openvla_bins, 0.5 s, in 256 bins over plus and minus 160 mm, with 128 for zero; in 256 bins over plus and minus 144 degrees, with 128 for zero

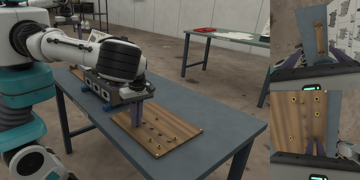R 4 140 842, -1 90 43, -89 18 -41, 12. L -412 -293 1276, -1 90 43, 80 -25 54, 128. Base. Camera 504, 1 -90 -43

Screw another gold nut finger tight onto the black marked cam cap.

124 92 123 128 122 125 1 128 128 128 128 128 128 255 128 128 128
